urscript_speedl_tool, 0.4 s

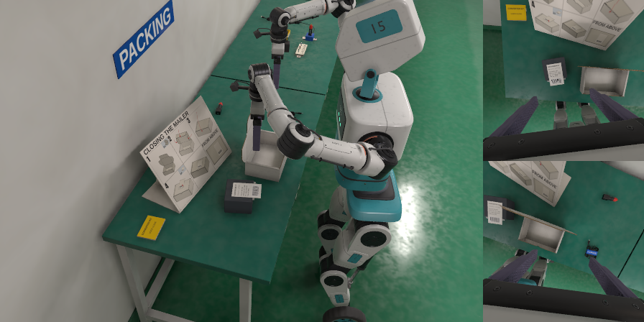R 146 980 1574, 0 100 0, 8 0 100, 128. L 60 1011 1231, 0 100 0, 8 0 100, 128. Base. Camera 1341, 0 68 73, 100 0 0

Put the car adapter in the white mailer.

speedl(in_tool([0.000, 0.000, 0.000, 0.00, 0.00, 0.00]), a=5) # right
rq_move(0) # right
speedl(in_tool([0.000, 0.000, 0.000, 0.00, 0.00, 0.00]), a=5) # left
rq_move(0) # left
set_base([0.000, 0.000, 0.501])
